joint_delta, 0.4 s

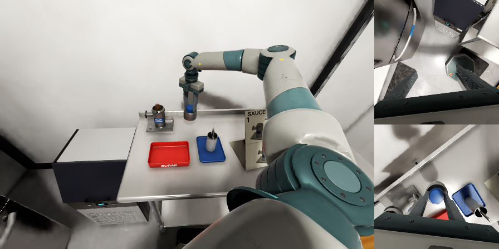R joints 97 60 -108 83 -84 79 -79, 618 -474 1096, 0 0 -100, -98 -18 0, 50. L joints -10 118 24 140 -66 77 -125, 352 395 1255, 5 1 -100, -3 -100 -2, 128. Torso joints 860. Base. Head -40 44. Camera 102 -13 1595, 56 -48 -68, -64 -77 1

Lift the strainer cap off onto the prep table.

R429501475498475408626490 L503499499499500502500500 B500500500
